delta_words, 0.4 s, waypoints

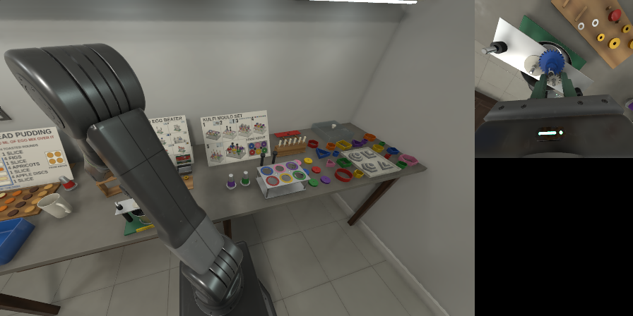R -376 559 401, 0 100 0, 51 0 86, 29. Base. Camera 685, 0 65 76, 100 0 0

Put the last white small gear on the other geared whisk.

R up 48 tipaway 0 B500500500
